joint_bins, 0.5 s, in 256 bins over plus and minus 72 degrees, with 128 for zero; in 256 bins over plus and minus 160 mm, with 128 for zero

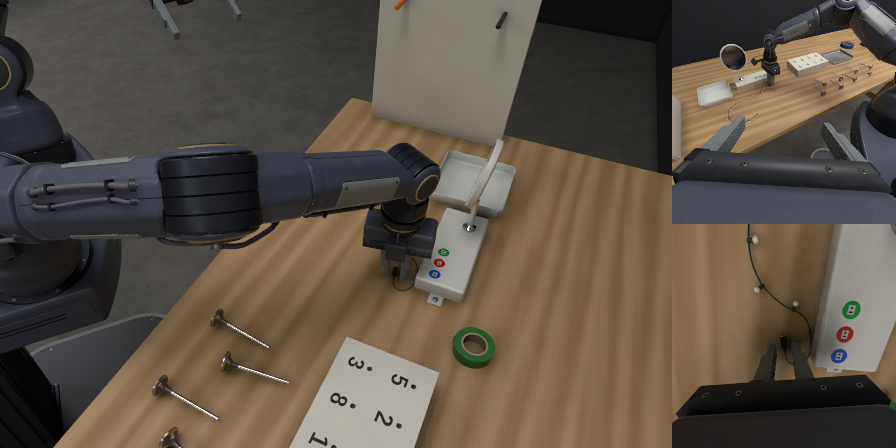R joints 35 59 39 67 125 -66 -39, 595 -337 18, 4 6 -100, 78 -63 0, 22. L joints -3 8 -8 108 45 64 69, 427 107 309, 17 -84 -52, -99 -16 -6, 110. Torso joints 498. Camera 238 -822 685, 32 65 -69, 90 -43 2

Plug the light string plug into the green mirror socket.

128 129 128 127 128 128 128 0 128 128 128 128 128 128 128 255 128
